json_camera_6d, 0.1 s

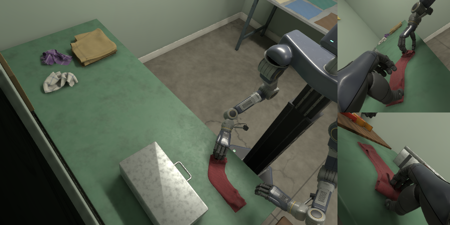R 294 241 1369, -24 88 41, -21 36 -91, 36, tips 15 22 124, 21 73 125, 4 73 126, -12 74 122, -28 76 109. L 457 388 1175, -39 25 88, 59 81 3, 45, tips 15 -17 124, 21 -77 125, 4 -77 125, -13 -77 121, -28 -79 109. Base. Camera 2041, 10 -59 -80
{"right": {"position": [0.294, 0.241, 1.369], "rotation": [0.949, 0.300, -0.099, -0.210, 0.363, -0.908], "gripper": 0.036, "thumb": [0.015, 0.022, 0.124], "index": [0.021, 0.073, 0.125], "middle": [0.004, 0.073, 0.126], "ring": [-0.012, 0.074, 0.122], "little": [-0.028, 0.076, 0.109]}, "left": {"position": [0.457, 0.388, 1.175], "rotation": [0.708, -0.531, 0.466, 0.588, 0.808, 0.029], "gripper": 0.045, "thumb": [0.015, -0.017, 0.124], "index": [0.021, -0.077, 0.125], "middle": [0.004, -0.077, 0.125], "ring": [-0.013, -0.077, 0.121], "little": [-0.028, -0.079, 0.109]}, "base": [0.000, 0.000, 0.000]}

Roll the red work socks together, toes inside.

{"right": {"position": [0.294, 0.244, 1.369], "rotation": [0.949, 0.298, -0.102, -0.211, 0.361, -0.908], "gripper": 0.033, "thumb": [0.015, 0.025, 0.123], "index": [0.021, 0.071, 0.125], "middle": [0.004, 0.071, 0.125], "ring": [-0.012, 0.067, 0.122], "little": [-0.028, 0.070, 0.109]}, "left": {"position": [0.457, 0.388, 1.175], "rotation": [0.708, -0.531, 0.466, 0.588, 0.809, 0.030], "gripper": 0.045, "thumb": [0.015, -0.016, 0.124], "index": [0.021, -0.077, 0.125], "middle": [0.004, -0.077, 0.125], "ring": [-0.013, -0.077, 0.121], "little": [-0.028, -0.080, 0.109]}, "base": [0.000, 0.000, 0.000]}
